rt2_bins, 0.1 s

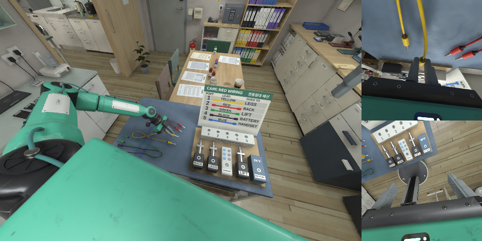R 437 -245 588, 0 0 -100, 0 -100 0, 110. L 485 259 58, 4 -67 -74, 100 6 0, 13. Base. Head 24 52. Camera 123 32 745, 56 25 -79, 41 -91 0

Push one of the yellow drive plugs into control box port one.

0 128 128 128 128 128 128 0 132 122 138 137 126 113 254 128 128 128 128 128
